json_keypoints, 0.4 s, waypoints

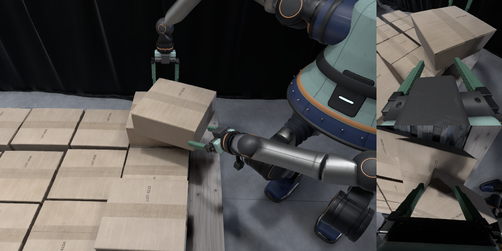R 210 -644 462, 18 15 -97, -78 62 -5, 80. L 314 -326 461, -4 -86 -51, -100 -1 9, 80. Camera 798 138 1159, -49 -53 -69, -73 68 -1
{"right": {"points": [187.8, -661.6, 578.8, 248.9, -675.0, 464.8, 170.5, -613.1, 459.4]}, "left": {"points": [318.9, -222.5, 522.1, 264.2, -326.0, 465.7, 363.8, -325.3, 456.5]}}

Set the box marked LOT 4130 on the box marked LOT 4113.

{"right": {"points": [194.0, -640.0, 578.7, 255.3, -653.5, 464.9, 176.9, -591.6, 459.3]}, "left": {"points": [302.6, -240.7, 521.0, 249.3, -344.9, 464.4, 349.1, -344.3, 457.7]}}
